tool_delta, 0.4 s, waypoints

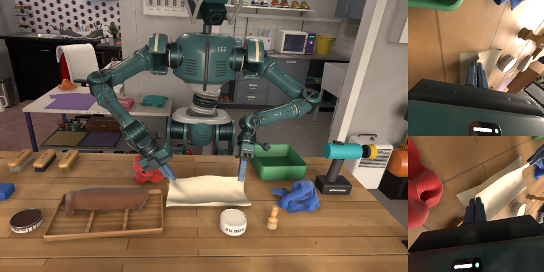R -82 557 828, 56 83 1, 82 -56 -9, 2. L 165 560 850, -13 81 -57, 3 -57 -82, 2. Base. Camera 604, 2 43 90, 100 -6 0

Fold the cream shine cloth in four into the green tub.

R510488510503500486498 L502483505498500501498 B500500500
